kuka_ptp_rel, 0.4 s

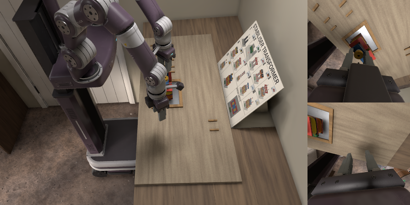R joints 29 13 34 104 0 30 125, 357 -351 170, -1 0 -100, 45 -89 -1, 40. L joints -41 26 31 82 0 41 85, 385 -88 169, 0 1 -100, 70 -72 -1, 34. Torso joints 813. Base. Camera 411 -958 1007, -7 62 -78, 100 1 -9

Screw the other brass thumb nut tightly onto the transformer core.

L: PTP_REL {A1 0.11, A2 0.19, A3 -0.14, A4 -0.17, A5 0.01, A6 0.25, A7 47.61}
